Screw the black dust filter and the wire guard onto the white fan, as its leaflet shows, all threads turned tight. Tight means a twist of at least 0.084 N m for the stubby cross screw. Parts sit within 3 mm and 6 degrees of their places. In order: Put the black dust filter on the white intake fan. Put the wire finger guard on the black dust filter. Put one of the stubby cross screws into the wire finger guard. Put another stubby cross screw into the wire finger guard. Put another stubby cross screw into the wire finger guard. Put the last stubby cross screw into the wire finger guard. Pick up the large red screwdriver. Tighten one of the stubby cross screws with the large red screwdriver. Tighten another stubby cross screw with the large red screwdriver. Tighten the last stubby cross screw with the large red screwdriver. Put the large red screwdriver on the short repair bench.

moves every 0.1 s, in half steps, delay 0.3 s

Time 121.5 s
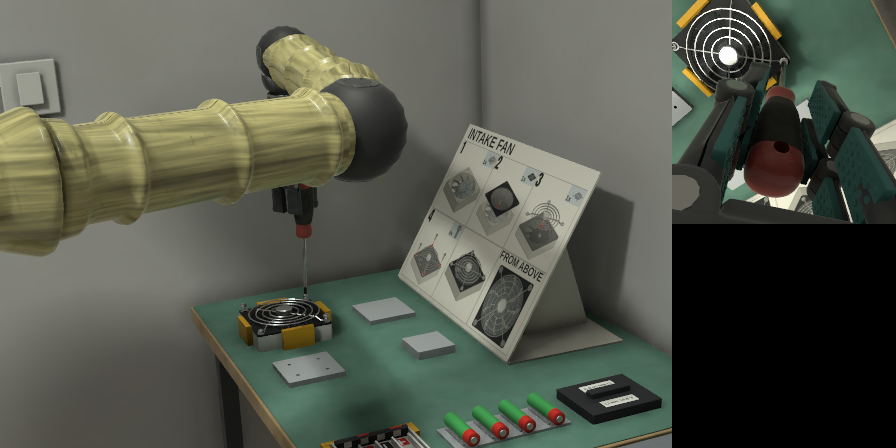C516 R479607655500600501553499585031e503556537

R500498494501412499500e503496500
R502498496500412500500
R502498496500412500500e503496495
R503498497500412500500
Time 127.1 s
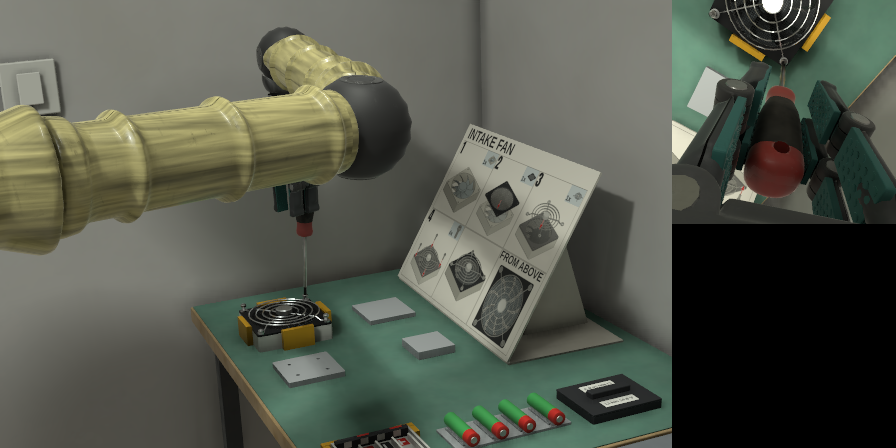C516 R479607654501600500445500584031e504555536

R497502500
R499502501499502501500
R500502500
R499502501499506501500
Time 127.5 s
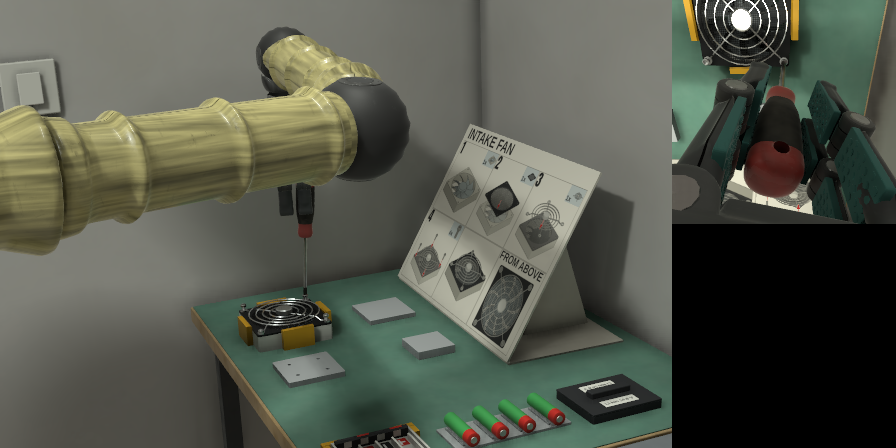C516 R479607654500600501495499600031e503555537

R500502500500534503500e498512504
R500502503500566503500
R500502503500582503500e497512503
R498502504498578501500
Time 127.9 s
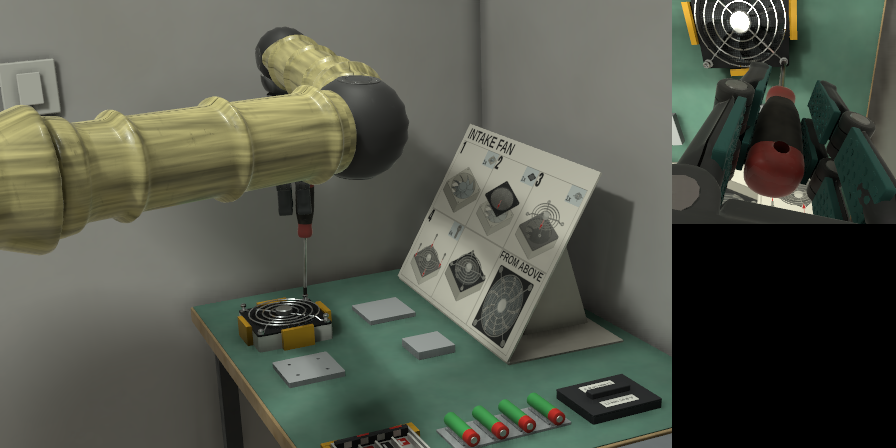C516 R479607654501600500499500600031e503555537

R496502501500550500500
hold
R501502499500502503500
Re500508500
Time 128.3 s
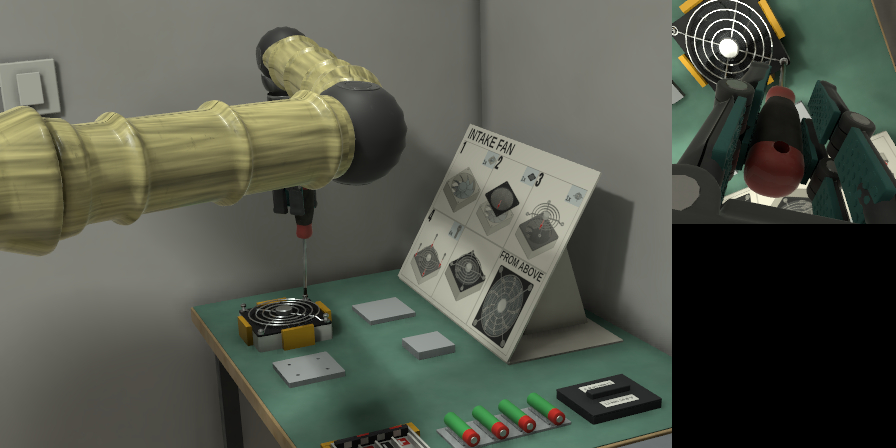C516 R479607655500600500550499586031e502557538

hold
hold
R500494500499482501500
R499490498498462501500e498496504
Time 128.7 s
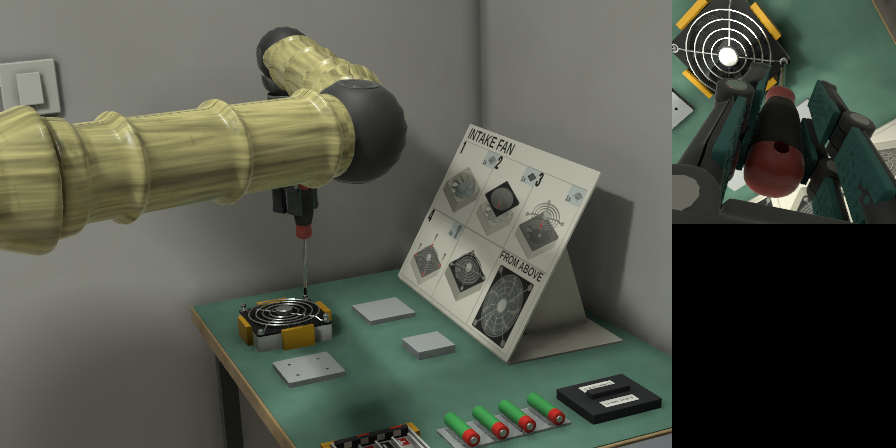C516 R479607655500600501557499582031e503557537

R497490497500438500500e502496499
R499494496500416500500e503496495
R502496496500408500500e503492497
R502500496500406500500e503492497
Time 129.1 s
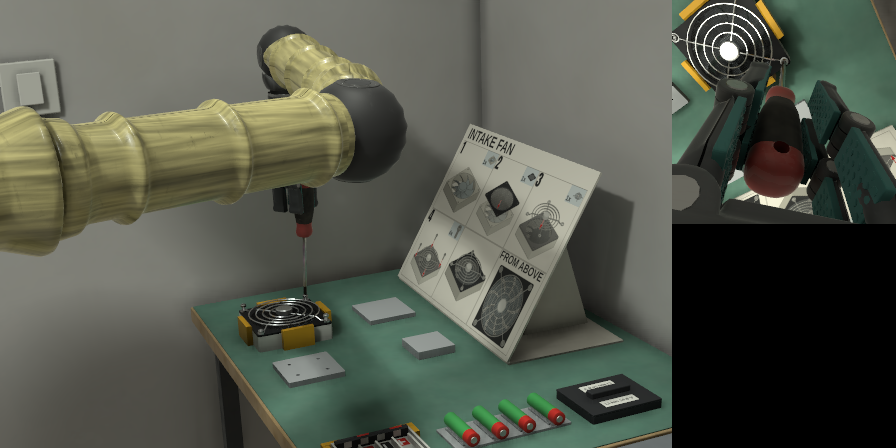C516 R479606655500600500546500589031e503556538

R500500494501406499500e504496496
R500498494501406499500e504494496
R503498497500406500500e501494499
R506498498500406500500e501498499
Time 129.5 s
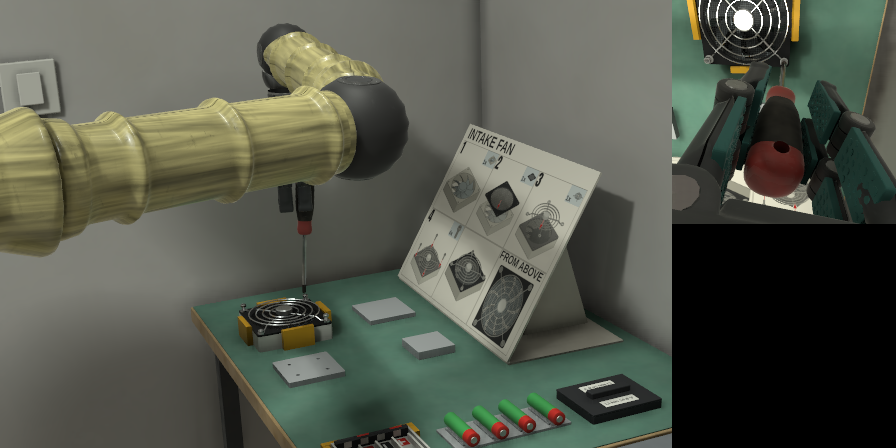C516 R479606654500600500491500600031e503555537

R504498499500404500500
R503500497501406499500e503492497
R504498499501406499500e501502499
R503498500501406499500
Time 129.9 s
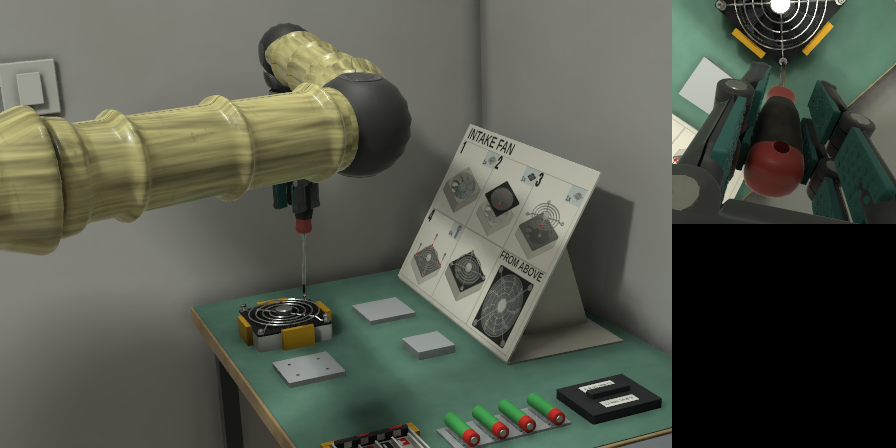C516 R480605653499600500423499563031e504554536

R501498504499406499500e497494500
R501498504499406499500e497498500
R503502503500404500500
R503500500501406499500
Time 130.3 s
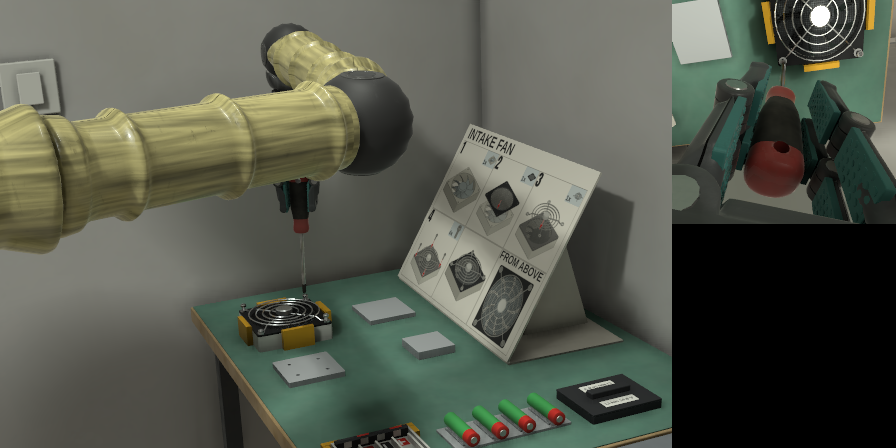C516 R481606653500600500400500498031e504553535

R504496502502406499500e500500500
R501498504500406500500
R500500506500406500500
R501500507500406500500
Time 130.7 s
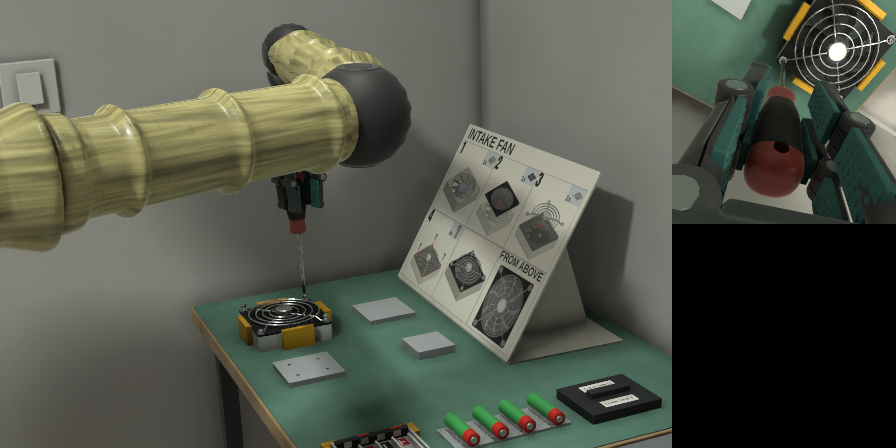C516 R481606654500600500426500433031e504551536

R500498506500406500500
R498498504500406500500e500518503
R496498501502406499500
R497502500501406499500e500506503
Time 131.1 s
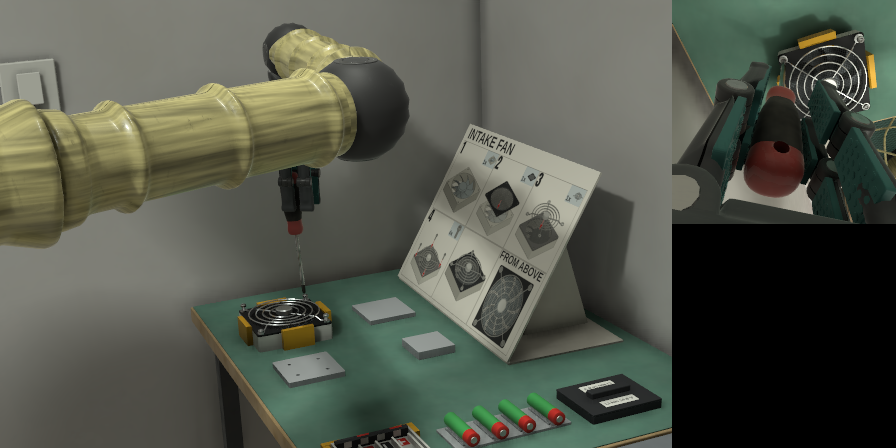C516 R481606655500600500487500401031e503549537

R497498503500404500500e497504503
R494500502500410500500
R497500503500438500500e499500501
R497506500500466500500
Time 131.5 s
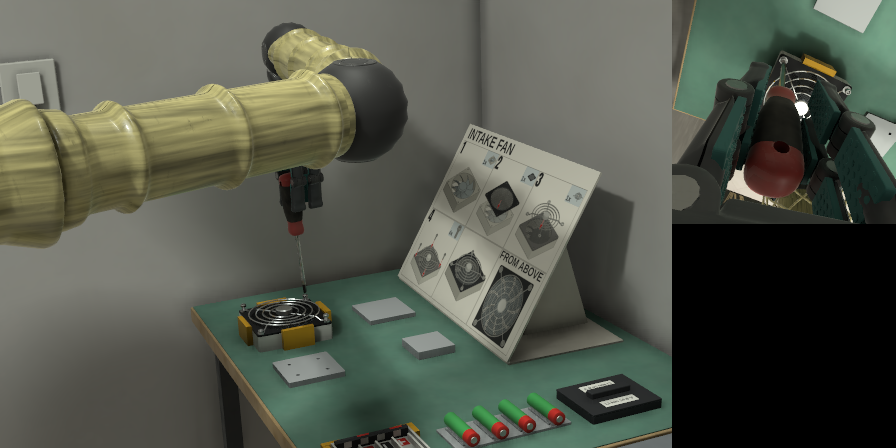C516 R481605656500600500554500416031e503551537

R500508500500486500500
R500508500500502500500
R499506499500538500500
R503504500499574501500e500504497
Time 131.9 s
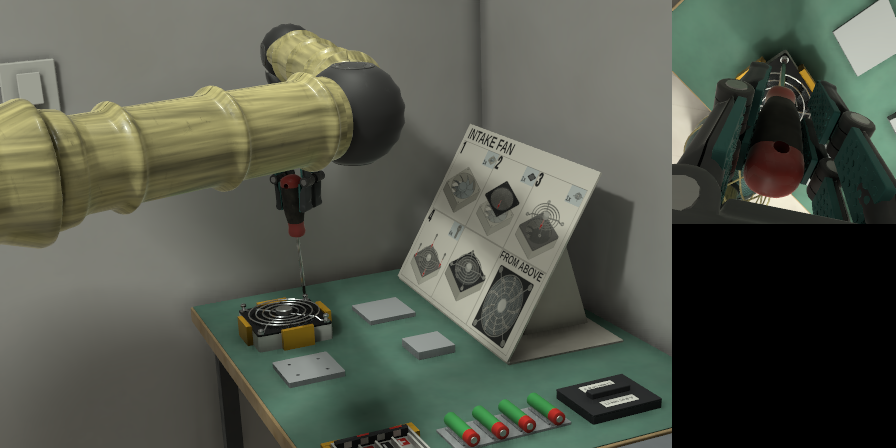C516 R480606656500600500587500450031e503552538

R504504499499590501500e500512497
R503504497499592501500
R500504494500592500500e505504493
R500504494500592500500e505506493
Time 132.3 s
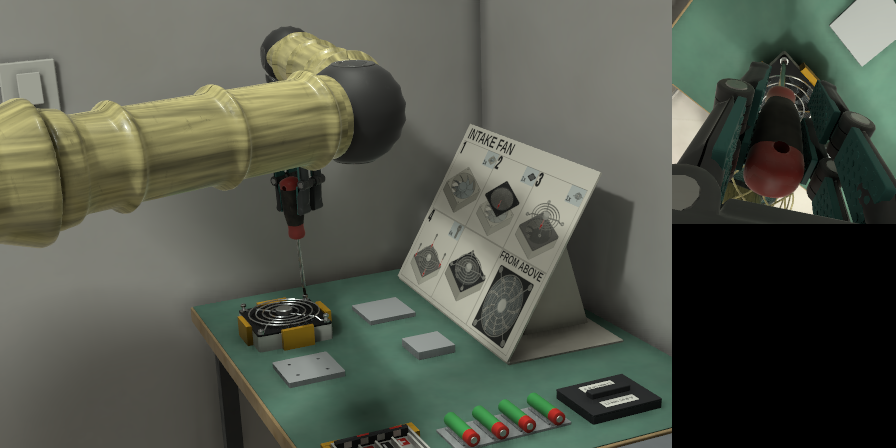C516 R481607656500600500571500430031e503551538

R502504496499592501500e501506499
R502504496499592501500e502508496
R500502494499592501500
R500502494499594501500e501504499
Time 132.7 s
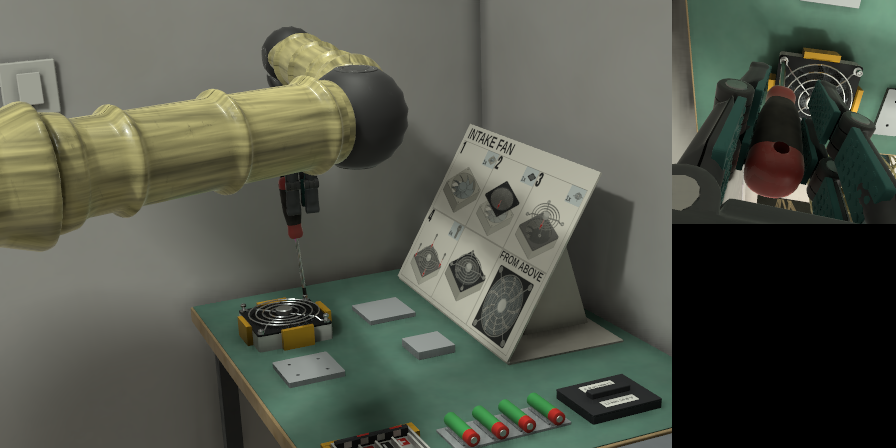C516 R481607655501600501511501401031e503552537

R499502496498594501500e502510496
R498502494498592501500e502510499
R496502495498592501500
R493502498497592500500e497502503
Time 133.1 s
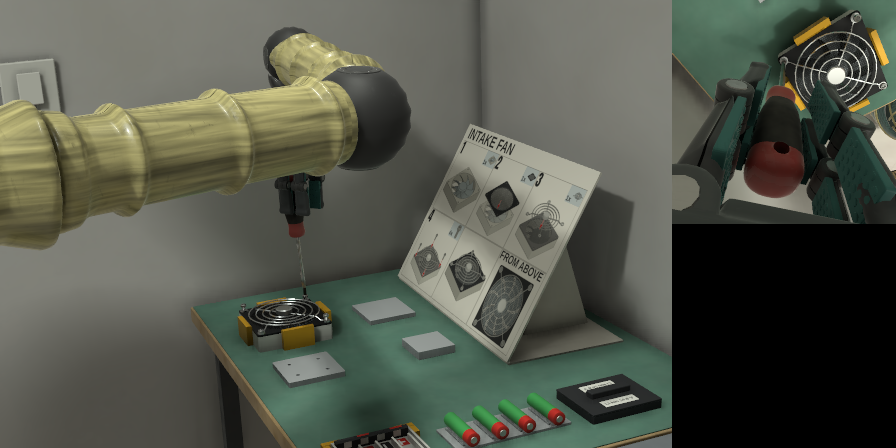C516 R481607654500600501445501416031e504553536

R493502498497592500500e495508507
R497502500497592503500
R499502499498592504500e499508501
R494502500499592501500
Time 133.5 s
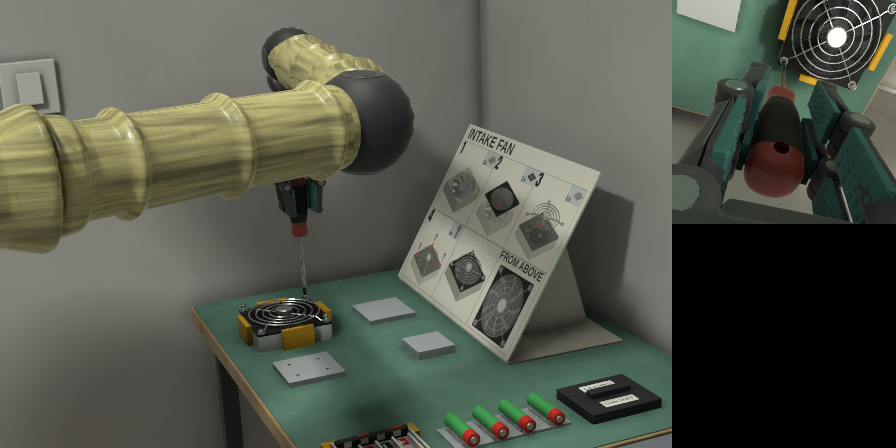C516 R481607653500600501404501470031e504554535

R494502500499590501500e497506505
R493502501499592501500e495512507
R494502502499592501500
R496502501500592503500e497508505
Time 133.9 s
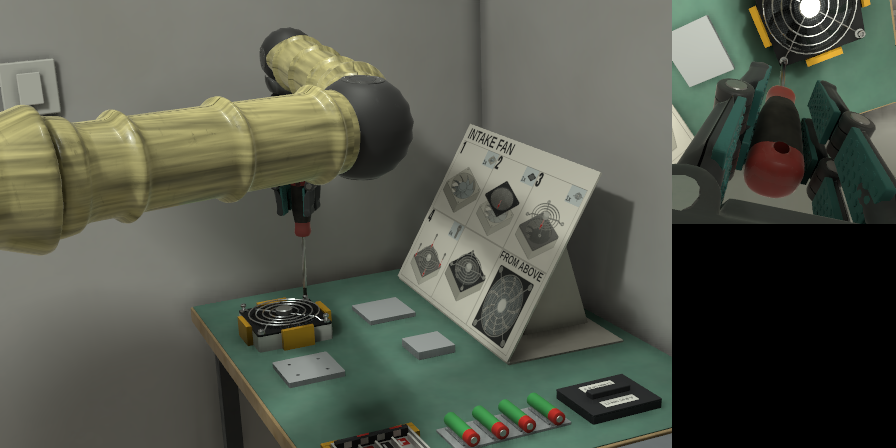C516 R480607653500600501407500538031e504555536

R496502501500592503500e497514503
R497502503500592503500
R501502504498592504500e496510504
R500502503500592503500
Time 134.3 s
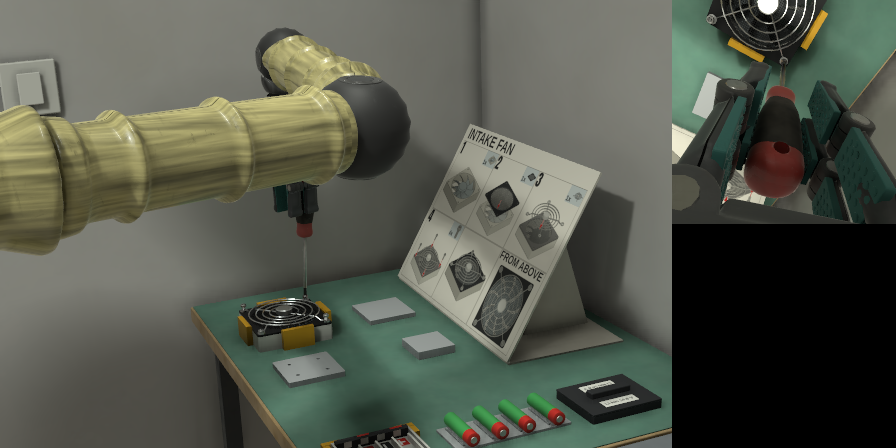C516 R479607654501600501452500588031e504556536

R498502504499592501500e496508504
R498502504499584501500
R500502503498554501500e495508507
hold
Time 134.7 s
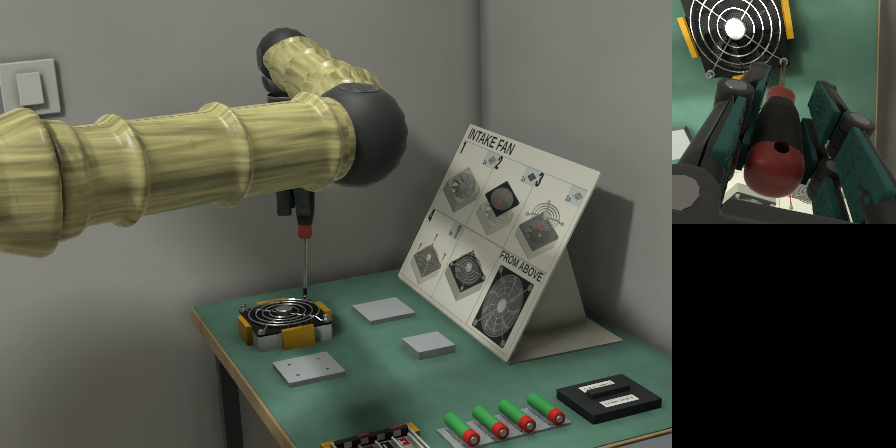C516 R479607655500600501520499598031e503557537

hold
hold
R497494497500482500500
R497490497500462500500
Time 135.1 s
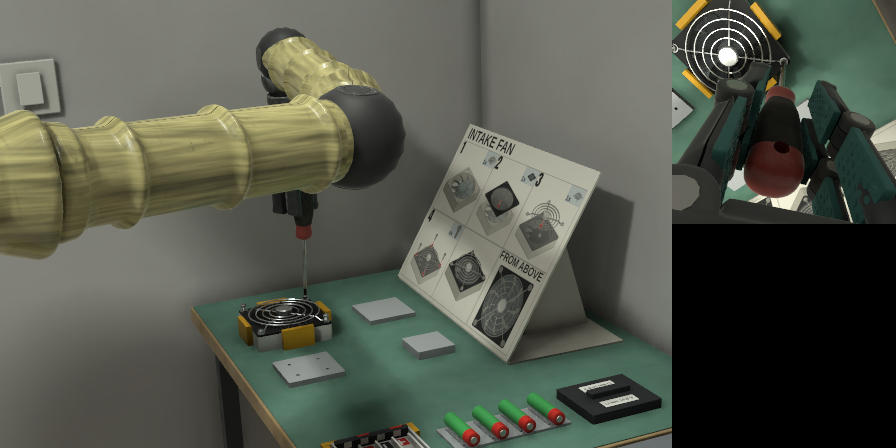C516 R479607655500600500557499582031e502558538

R500490497499438501500e500494500
R500494497499416501500e500496500
R500498497500406500500e503496495
R500498494501406499500e504496496
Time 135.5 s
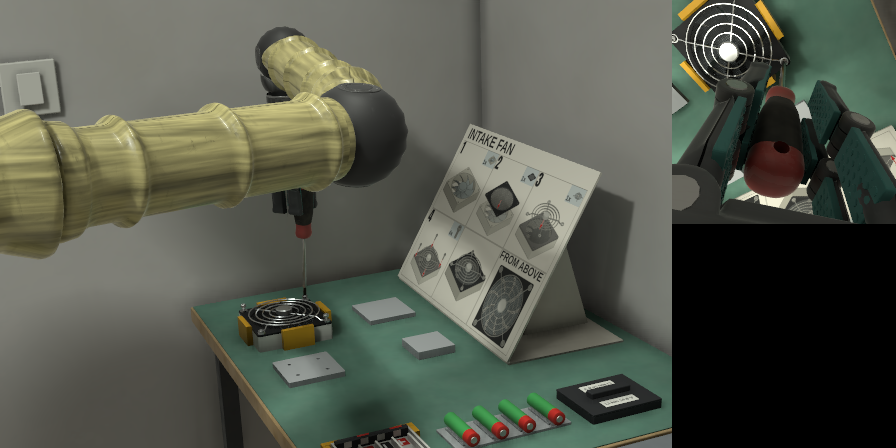C516 R479607655500600501546499589031e503557537

R500498494501406499500
R503500497500408500500e501496499
R504498499500406500500
R504500499500404500500e502496499
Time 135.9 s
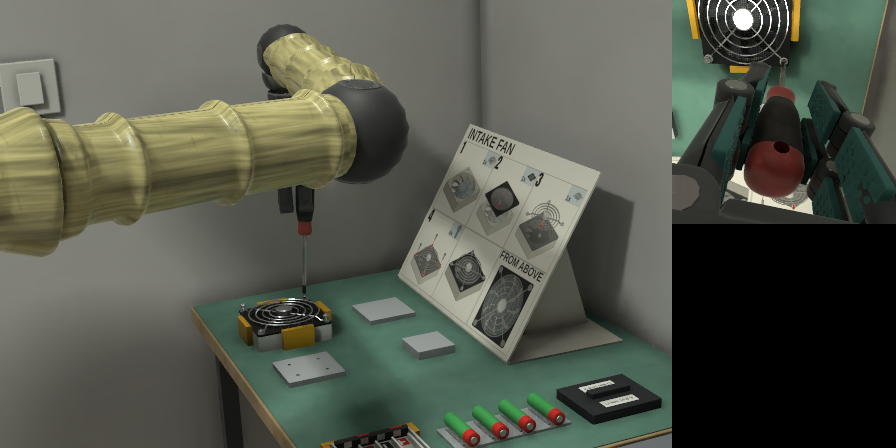C516 R479606654500600500481500598031e503556537

R503498495501406499500e503498500
R502498496502406499500
R504498499501406499500e501492501
R503498503499406499500e497498503
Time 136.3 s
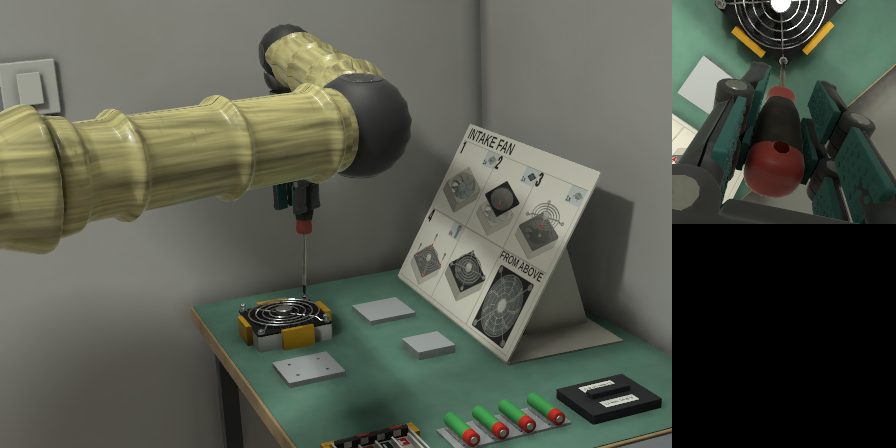C516 R480606654500600500422499563031e504555536

R501500504499404499500e497500500
R503498503500404500500
R503498503500406500500e500492497
R501498501501406499500e500502500
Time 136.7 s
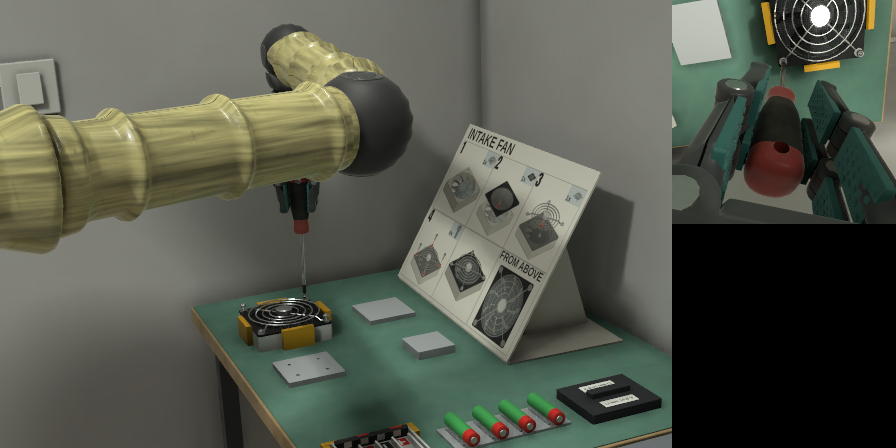C516 R480606653500600500400500498031e504554536

R501500501501406499500
R504500504500406500500e499494501
R501498504500406500500e497502503
R500500506500406500500
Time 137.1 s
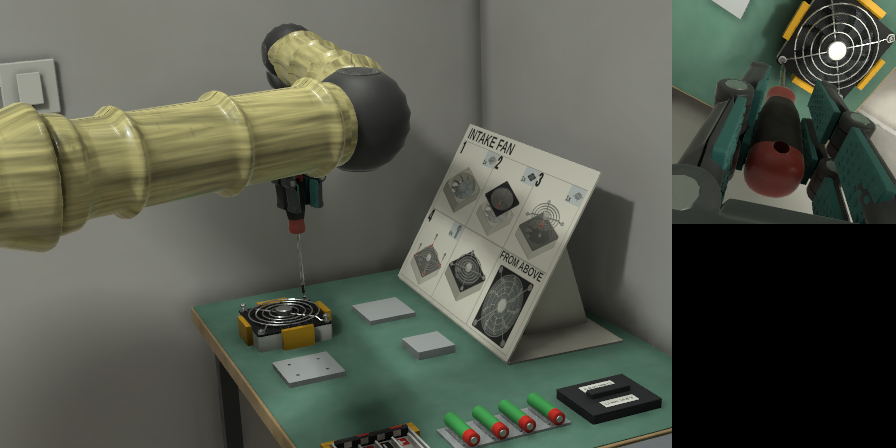C516 R481606654500600500426500433031e504553536

R500500503501406499500e498498504
R497500503501406499500
R498500504500408500500e497500503
R498498504500406500500
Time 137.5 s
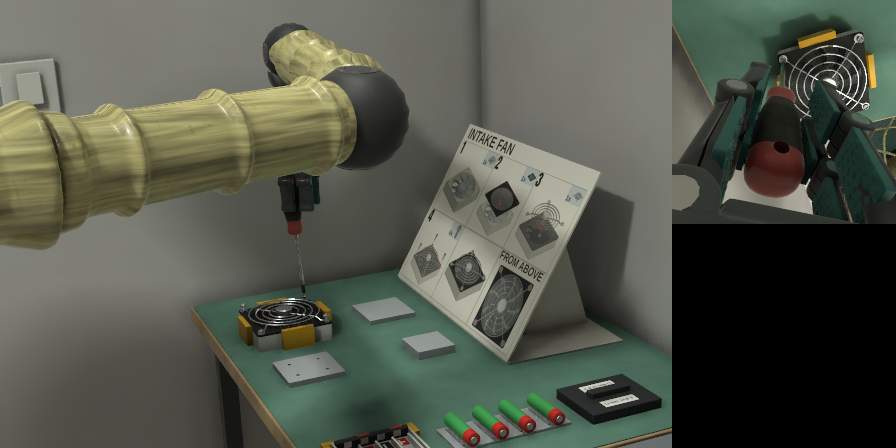C516 R481606655500600500487500401031e503552537

R496500504500404500500e497500505
R497496503500410500500
R494500500500438500500
R499500501500466500500
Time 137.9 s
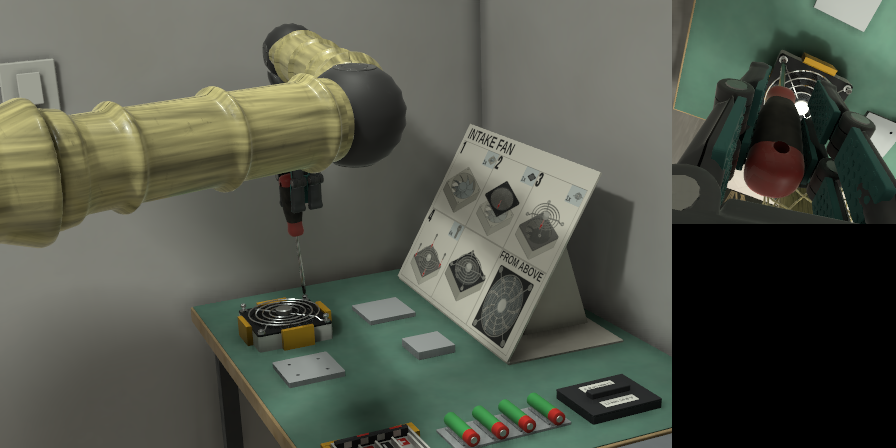C516 R481606656500600500554500416031e503551538

R499508499500488500500
R500510500500502500500
R501508499500538500500e500518500
R501504499500572500500e500518500
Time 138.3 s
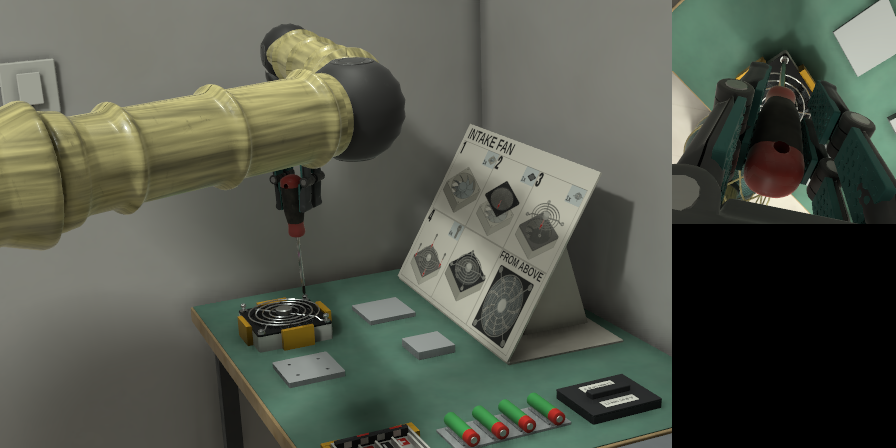C516 R480606656500600500587500451031e502550538

R500504497500590500500
R503504495501592501500e504506496
R504504496500592503500
R503504497499592501500e500510500
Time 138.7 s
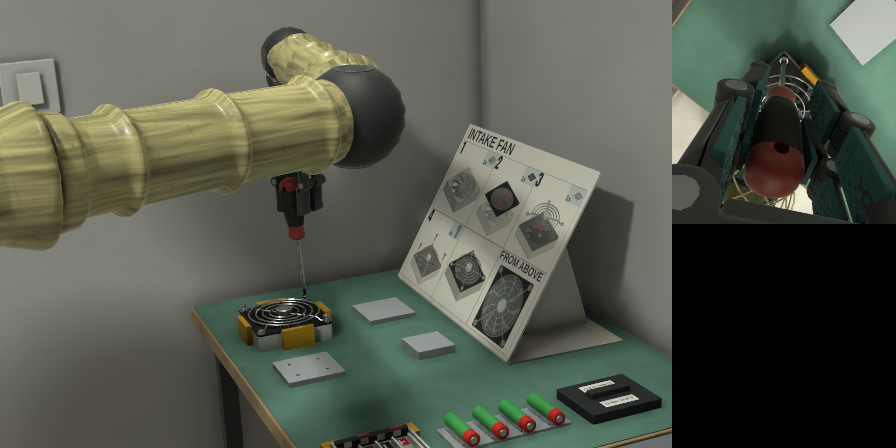C516 R481607656500600500577500436031e503552538

R502504496499592501500
R499502493500592500500e505508496
R502502496499592501500
R497502497497592500500e499504498
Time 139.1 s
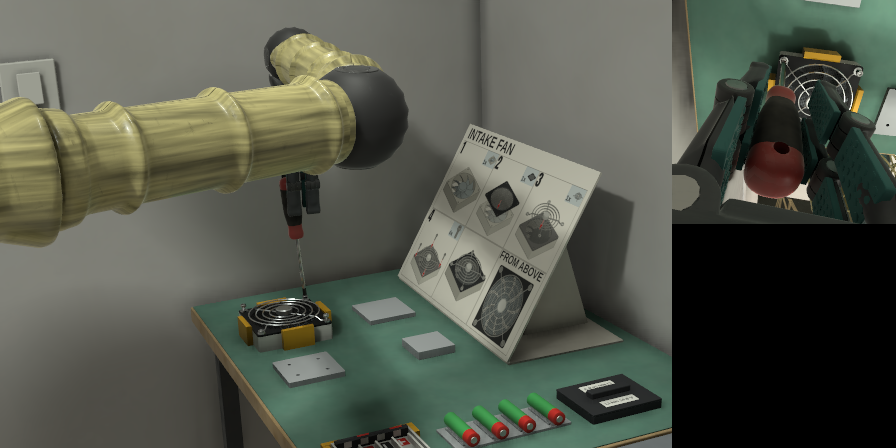C516 R481607655500600501511501401031e503553537

R497502497497592500500
R496502496497592500500e500506497
R498502494498590501500
R496502495498592501500e500506500
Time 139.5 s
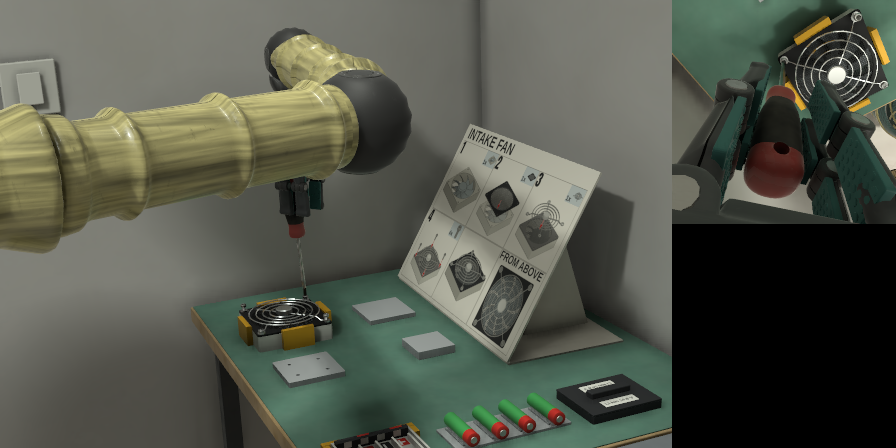C516 R481607654499600501452501412031e504554536

R497502497497592503500e497510505
R494502500496590501500e495506504
R493502498499592501500e497508505
R493502498498592501500
